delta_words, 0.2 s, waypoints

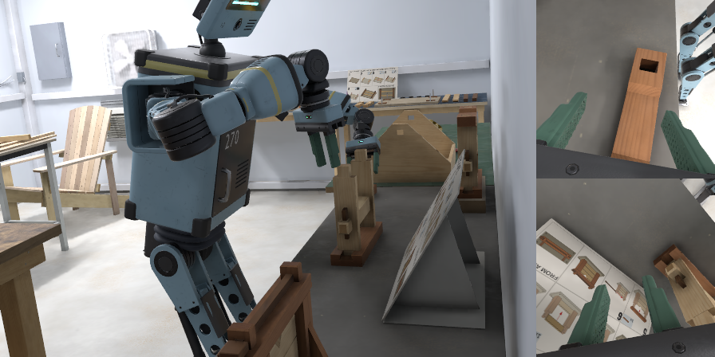R 106 264 1318, 14 99 4, -59 6 81, 36. L 279 457 2045, -16 73 -67, -91 15 38, 80. Base. Camera 561, -2 22 98, 100 9 0

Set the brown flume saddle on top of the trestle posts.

L right 5 down 10 away 41 tipaway 7 cw 2 tipleft 3 B500500500
